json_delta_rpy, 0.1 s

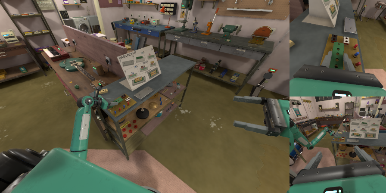R 474 -198 1156, 17 95 -26, 98 -15 10, 110. L 575 428 889, 75 -34 -57, -41 -91 0, 39. Base. Camera 132 29 1446, 69 25 -67, 34 -94 0

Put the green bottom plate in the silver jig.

{"left": {"position": {"x": 8.8, "y": -7.1, "z": 8.1}, "rotation": {"roll": 0.0, "pitch": 0.2, "yaw": 0.0}, "grip": 0.27}}
